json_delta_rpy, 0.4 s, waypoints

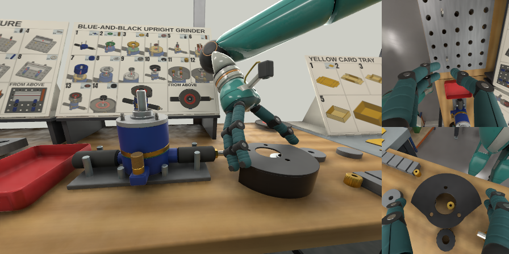R 395 -172 44, -61 -30 -74, -43 90 0, 126, tips 0 -85 140, 12 82 142, -12 83 141. L 373 452 195, 0 0 -100, 98 -17 0, 19, tips 0 19 145, 12 -18 146, -12 -18 147. Base. Head -6 16. Camera 190 -10 148, 96 -10 -27, -11 -99 0

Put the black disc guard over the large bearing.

{"right": {"position": {"x": -0.2, "y": -0.1, "z": -15.3}, "rotation": {"roll": 0.0, "pitch": -0.1, "yaw": 0.0}, "thumb": {"thumb_x": 0.0, "thumb_y": 0.7, "thumb_z": 0.3}, "index": {"index_x": 0.0, "index_y": 0.3, "index_z": -0.2}, "middle": {"middle_x": 0.0, "middle_y": -0.3, "middle_z": 0.6}}, "left": {"position": {"x": -0.4, "y": -0.2, "z": 0.5}, "rotation": {"roll": 0.2, "pitch": 0.0, "yaw": -0.6}, "thumb": {"thumb_x": 0.0, "thumb_y": 1.0, "thumb_z": 0.0}, "index": {"index_x": 0.0, "index_y": -0.8, "index_z": 0.0}, "middle": {"middle_x": 0.0, "middle_y": 0.1, "middle_z": 0.0}}, "base": {"forward": -0.1, "left": -0.5, "turn_left": 0.0}, "head": {"pan": -0.5, "tilt": 0.4}}
